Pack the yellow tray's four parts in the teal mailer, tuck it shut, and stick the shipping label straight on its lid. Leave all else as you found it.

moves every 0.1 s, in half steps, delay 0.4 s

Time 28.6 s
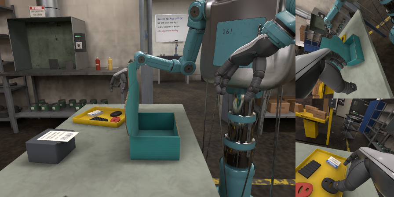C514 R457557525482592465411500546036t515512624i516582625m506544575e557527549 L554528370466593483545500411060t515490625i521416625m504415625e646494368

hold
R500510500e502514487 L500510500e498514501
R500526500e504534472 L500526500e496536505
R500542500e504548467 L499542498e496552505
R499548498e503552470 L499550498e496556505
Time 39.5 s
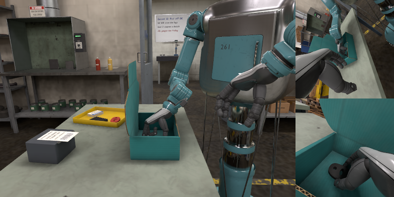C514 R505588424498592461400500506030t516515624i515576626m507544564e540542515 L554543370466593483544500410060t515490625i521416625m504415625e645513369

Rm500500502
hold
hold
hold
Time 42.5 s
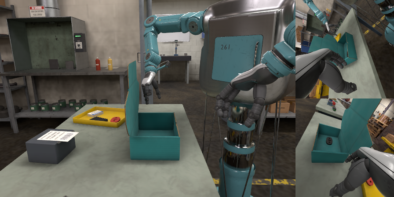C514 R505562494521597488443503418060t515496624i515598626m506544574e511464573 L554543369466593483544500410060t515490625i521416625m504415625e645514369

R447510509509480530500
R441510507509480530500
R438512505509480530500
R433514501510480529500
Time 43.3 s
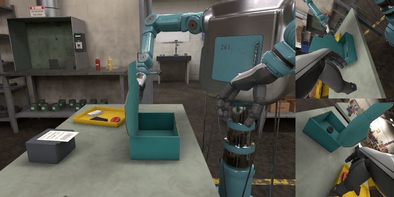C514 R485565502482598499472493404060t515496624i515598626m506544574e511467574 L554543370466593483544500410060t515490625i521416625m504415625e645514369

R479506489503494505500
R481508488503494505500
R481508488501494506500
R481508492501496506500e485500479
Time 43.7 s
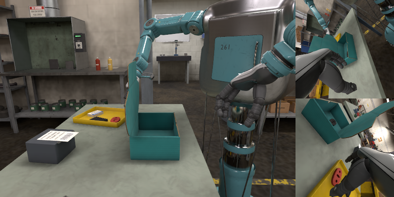C514 R474568501469595502483496402060t515496624i515598626m506544574e510472572 L554543370466593483544500410060t515490625i521416625m504415625e645514369

R480508491503496505500
R476510484503494505500
R474514480505494504500
R481510481502494503500
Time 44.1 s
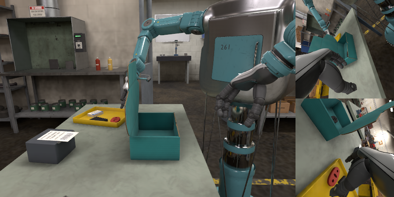C514 R469569499465594502488498401060t515496624i515598626m506544574e506473568 L554543370466593483544500410060t515490625i521416625m504415625e645514369

hold
R499500498
hold
hold
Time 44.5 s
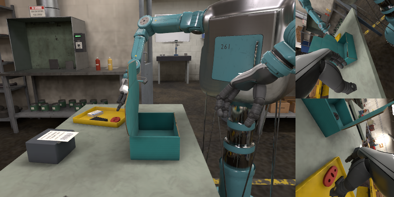C514 R464572496462592503492500400060t515496624i515598626m506544574e500469558 L554543370466593483544500410060t515490625i521416625m504415625e645513369

hold
R500494500 L500494500
R500480500e497474490 L500480500e499486503
R499466498e495456484 L500466500e499470505
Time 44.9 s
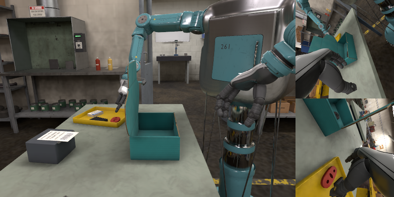C514 R463572495461592502493500400060t515496624i515598626m506544574e498468555 L554543370466593483544500410060t515490625i521416625m504415625e645513369

R501458497e496450481 L500460500e498462508
R501468502e496456481 L503468501e498466508
R501482502e495472484 L500482500e500482507
hold
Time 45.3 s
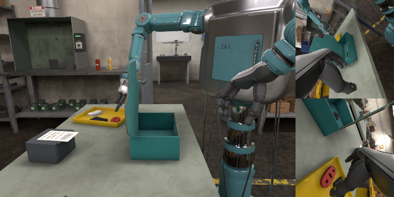C514 R463569494461592502493500400060t515496624i515598626m506544574e498463553 L554540370466593483544500410060t515490625i521416625m504415625e644510369

hold
L500500500
hold
R500500500
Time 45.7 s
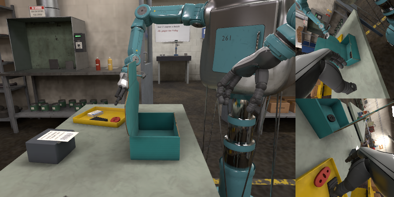C514 R463563495461592502493500400060t515496624i515598626m506544574e497457550 L554534370466593483544500410060t515490625i521416625m504415625e644506371

R498500501
R498500504502502499500
R497500511502506499500
R498500520502510499500e504498511
R497500530501514497500e511500522
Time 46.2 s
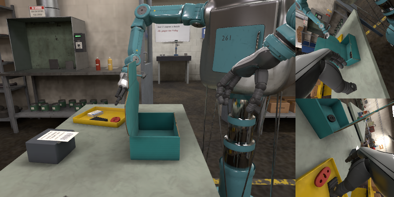C514 R463563495461592502493500400060t515496624i515598626m506544574e497457550 L554534370466593483544500410060t515490625i521416625m504415625e644506371

R495500538501518497500e510496520 Le500498500
R493500546503522501500e512496523
R490498553505524501500e516498530
R485496560507524503500e520498537
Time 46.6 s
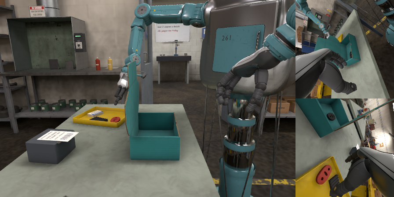C514 R463563498462592506488501401060t515496624i515598626m506544574e498456553 L554534369466593483544500410060t515490625i521416625m504415625e644505371

R481492561507520508500e525504541
R478490557508516509500e531508547
R480492552510512508500e530516545
R484496543510510508500e531522540
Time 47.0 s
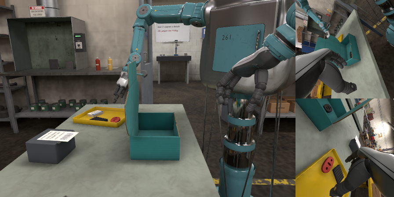C514 R461563509464592514472503404060t515496624i515598626m506544574e501456559 L554534370466593483544500410060t515490625i521416625m504415625e644505371

R488498535510506508500e529530541
R497504525509502504500e531538540
R504510514507498500500e532544534
R510516501505494497500e532550525
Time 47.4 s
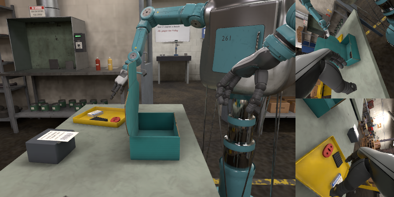C514 R457561520461589522461506408060t515496624i515598626m506544574e506458567 L554534370466593483544500410060t515490625i521416625m504415625e644506371

R513518487502492496500
R516518472500488496500
R517516459497484495500e519556505
R518516452495480496500e520558502
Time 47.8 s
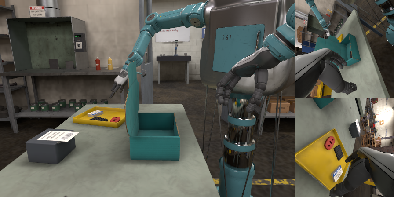C514 R456562526459587528459510409060t515496624i515598626m506544574e513465575 L554534370466593483544500410060t515490625i521416625m504415625e644505371

R516512446495478499500e516556495
R513506441493478500500e511550491
R511500440491478501500e509544488
R508498444492478502500e506538487
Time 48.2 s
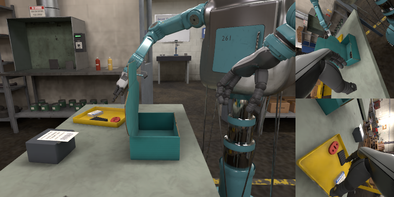C514 R460566519460589524469511406060t515496624i515598626m506544574e519480578 L554534370466593483544500410060t515490625i521416625m504415625e644506371

R506496448491482505500e503532486
R505494455493484504500e502526487
R503494463495486503500e500520488
R502496473495490503500e501516490
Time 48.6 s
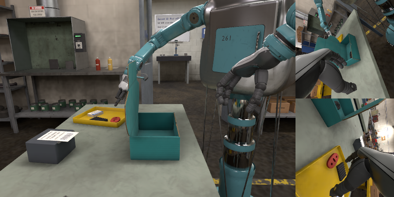C514 R462568507458590514483507402060t515496624i515598626m506544574e521488577 L554534370466593483544500410060t515490625i521416625m504415625e644506371

R502498485
R500498493498498501500
hold
hold
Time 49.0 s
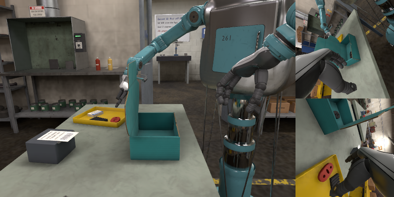C514 R463566496454589503496501400060t515496624i515598626m506544574e521495573 L554534370466593483544500410060t515490625i521416625m504415625e644506371

hold
R494520501
R487544501
R481560500
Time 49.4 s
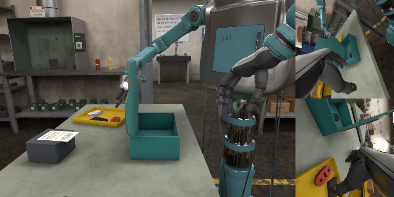C514 R463566494453588501498500400060t515496624i515598626m506544574e521495573 L554534370466593483544500410060t515490625i521416625m504415625e644506371

R478564499
R483558499
R488550500
R494542501
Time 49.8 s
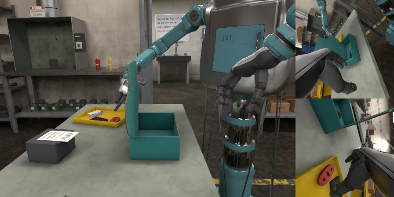C514 R461574495453588501498500400060t515496624i515598626m506544574e521500569 L554534370466593483544500410060t515490625i521416625m504415625e644506371

R498534501499500498500
R500518500
hold
hold
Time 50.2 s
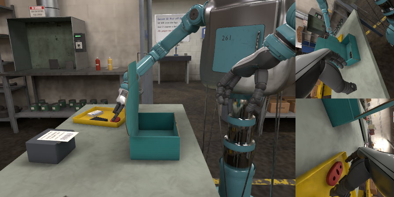C514 R458585494453588501498500400060t515496624i515598626m506544574e520505563 L554534370466593483544500410060t515490625i521416625m504415625e644506371

Rt500503500i500498500
Rt500508500i500493500
Rt500512500i500490500
Ri501490500
Rt500501500i501497500
Rt500503500
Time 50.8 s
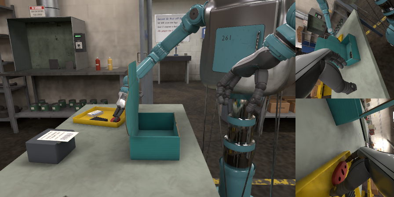C514 R458588494454589501498500400058t515497625i515596626m506544574e520506562 L554534370466593483544500410060t515490625i521416625m504415625e644506371

Rt500509500i500494500m500500497
Rt500514500i500489500
Rm500500497
Rt501514500i501486500m500500497
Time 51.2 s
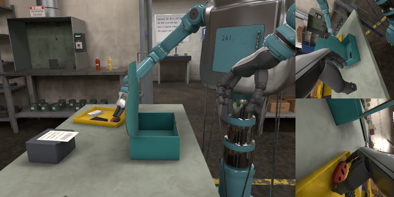C514 R458588494454589501498500400048t515504624i516590626m506544574e520506562 L554534370466593483544500410060t515490625i521416625m504415625e644506371

R500500500m500500497
Rm500500497
Rm500500497
hold
Rm500500497
R500496500
R503472501i500487500m500500497
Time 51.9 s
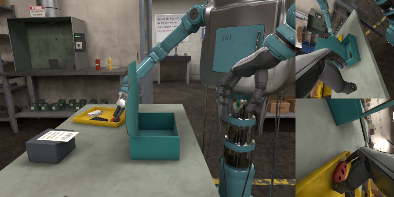C514 R458588494454589501498500400044t516507625i516588626m507544567e520506562 L554534370466593483544500410060t515490625i521416625m504415625e644506371

R508442502
R530424510503500498500
R552422517507502496500m500501499e515450556
R574440523509502492500e521452555
R592460524512502488500e523458547
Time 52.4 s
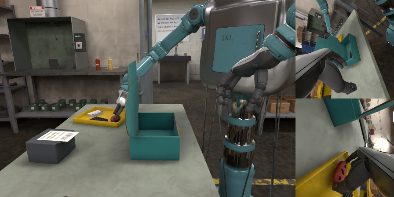C514 R459582495454589501498500400044t516507625i515588626m507544563e520503566 L554534370466593483544500410060t515490625i521416625m504415625e644506371

R602470518515502486500
R603472508519502484500
R602474490519502484500
R595478468515502486500
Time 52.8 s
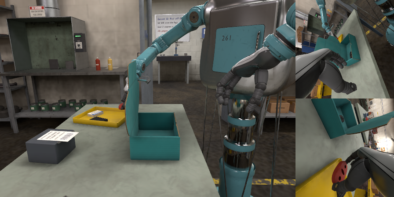C514 R471569499457590506497505400045t516507625i515588626m507545563e522494575 L554534370466593483544500410060t515490625i521416625m504415625e644506371

R576484440
R554492416500500500500
R535498399494500506500
R522500393487500510500
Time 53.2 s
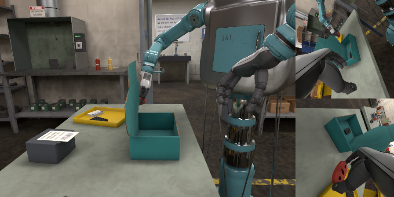C514 R496563498468593519496519402045t516507625i515588626m507545563e527493579 L554534370466593483544500410060t515490625i521416625m504415625e644506371

R515502393482500513500
R513504394481500516500
R513504397483500515500
R513504401486500511500
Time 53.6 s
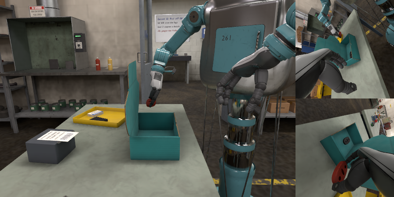C514 R504562477465592516495515401045t516507625i515588626m507545563e530513564 L554534370467593483544500410060t515490625i521416625m504415625e644506371

R510504419489500509500
R505502443
R502500473497500502500
hold
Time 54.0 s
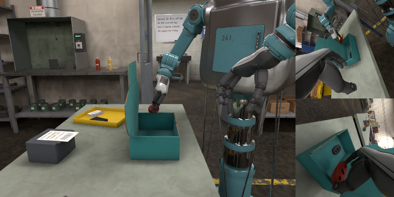C514 R507563454456589505494503400045t516507625i515588626m507545563e535527547 L554534370467593483544500410060t515490625i521416625m504415625e644506371

hold
R500500500
R500504500
R500524500
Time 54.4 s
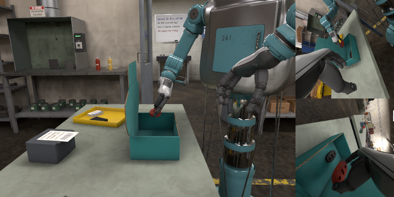C514 R508563447453588503494500400045t516507625i515588626m507545563e537529540 L554534370466593483544500410060t515490625i521416625m504415625e644506371

R500548500
R500566500
R500576500
R499572498
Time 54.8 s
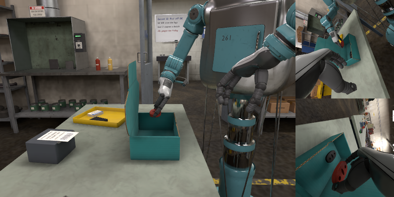C514 R507565447453588503494500400045t516507625i515588626m507545562e538529540 L554534370466593483544500410060t515490625i521416625m504415625e644506371

R502560499
R502546499
R500532500
R500516500
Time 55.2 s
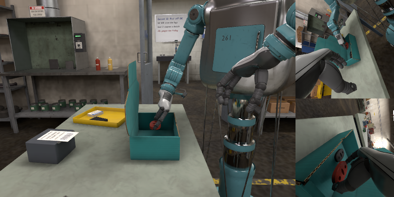C514 R507578446453588503494500400045t516507625i515588626m507545563e541531540 L554534370466593483544500410060t515490625i521416625m504415625e644506371

hold
R500500500
hold
Rt500510500i501490500
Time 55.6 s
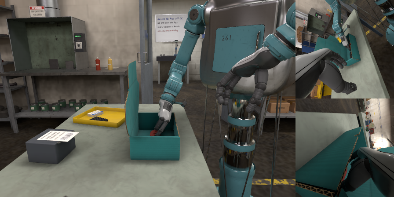C514 R507587446453588503494500400045t516507625i515588626m507545563e544532539 L554534370466593483544500410060t515490625i521416625m504415625e644506371

Rt500503500i500497500
Rt500499500i500501500
Rt500499500i500501500
Rt500498500i500501500
Rt500498500i500502500
Rt500494500i500505500m500500502
Rt500490500i500509500m500499506
Ri500507500m500498507
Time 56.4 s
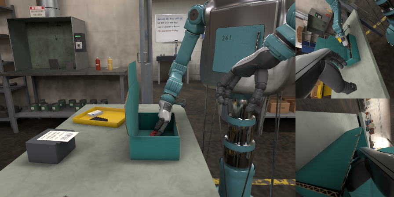C514 R507588446453588503494500400048t516505625i515591625m507545563e544532539 L554534370466593483544500410060t515490625i521416625m504415625e644506371

Rt499496500m500499507
Rm500500506
hold
hold
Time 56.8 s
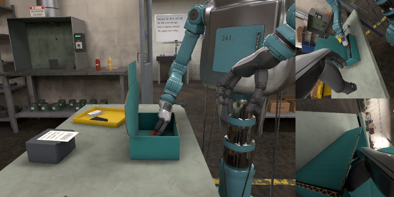C514 R507587446453588503494500400060t516496625i515598626m507544566e544532539 L554534370466593483544500410060t515490625i521416625m504415625e644506371

hold
R500496500m500500501
R500472500
R500444500
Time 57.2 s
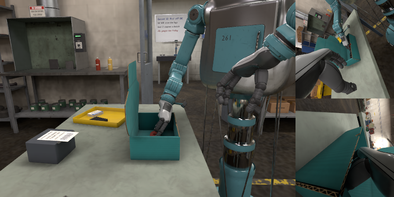C514 R507587446453588503494500400062t515494625i515599625m507543573e544532539 L554534370466593483544500410060t515490625i521416625m504415625e644506371

R499418503500502500500
R498406508499504498500
R497412525493512497500
R496430544487522494500
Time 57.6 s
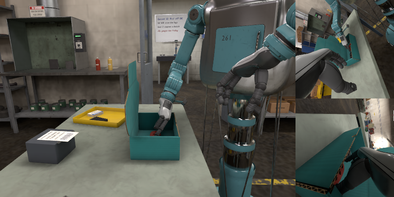C514 R507581446453588502494500400062t515494625i515600625m506543574e542531540 L554534370466593483544500410060t515490625i521416625m504415625e644506371

R497460558483528491500
R497488560481528492500
R496500559479528492500
R495502557476528491500
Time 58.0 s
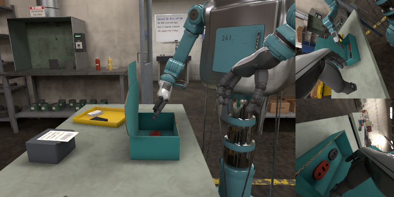C514 R507563452456590502485494401062t515494625i515600625m506543574e541529545 L554534370466593483544500410060t515490625i521416625m504415625e644506371

R496502556474526492500
R498502555474524492500
R497502553474524492500
R497502553476524491500
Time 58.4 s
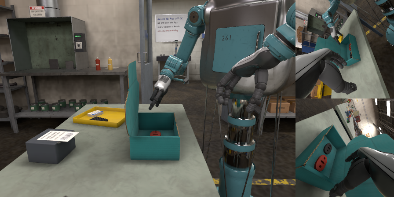C514 R506561464462593496464481409062t515494625i515600625m506543574e550527559 L554534370466593483544500410060t515490625i521416625m504415625e644506371

R498502555475524489500
R496500556475524489500
R496500559478526487500
R495502561480526486500
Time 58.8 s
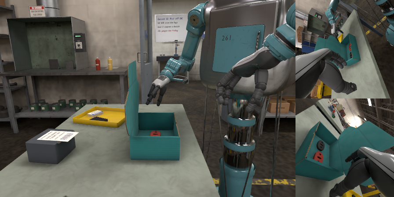C514 R506562476467593484447467422062t515494625i515600625m506543574e564522569 L554534370466593483544500410060t515490625i521416625m504415625e644506371

R495502561483528487500
R490502562485530486500
R481504554489530486500
R470506546493530485500
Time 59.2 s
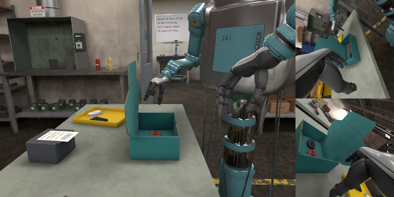C514 R505561486471592475432461438062t515494625i515600625m506543574e574518574 L554534370466593483544500410060t515490625i521416625m504415625e644506371

R453508531498532485500
R438510517501534486500
R425510508501534486500
R418510500502534487500
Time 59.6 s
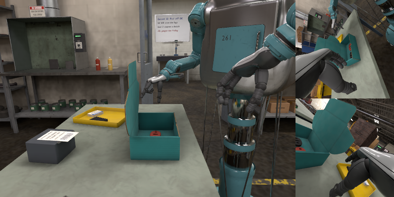C514 R503562499475592471416464458062t515494625i515600625m506543574e583514575 L554534370466593483544500410060t515490625i521416625m504415625e644506371

R416512497498534489500
R418512496494534490500
R418512496489534490500
R419510497488534491500e444526438
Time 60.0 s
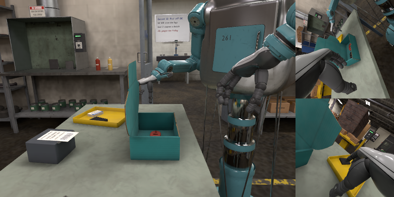C514 R486565502479595477404475484062t515494625i515600625m506543574e576525564 L554534370466593483544500410060t515490625i521416625m504415625e644506371

R422512498486532492500
R423512500486532492500
R423512500486532492500
R424510497484532493500
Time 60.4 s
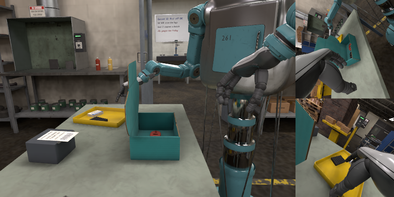C514 R470567501481595475402482507062t515494625i515600625m506543574e567532552 L554534370466593483544500410060t515490625i521416625m504415625e644506371

R426510498484530493500
R431510497486528492500
R443508499490524495500
R461506500493518497500
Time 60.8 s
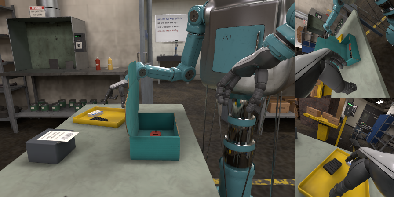C514 R451570501480593468407492535062t515494625i515600625m506543574e551535536 L554534370466593483544500410060t515490625i521416625m504415625e644506371

R481502500
hold
R500500500500500500500
hold
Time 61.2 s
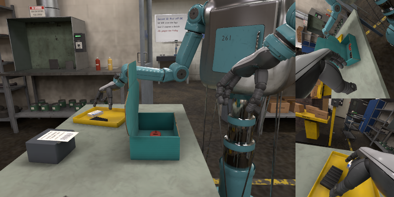C514 R440572500479591464414500550062t515494625i515600625m506543574e542533528 L554534370466593483544500410060t515490625i521416625m504415625e644506371

R500504500
R496522493
R492544486
R491554482
R492554484
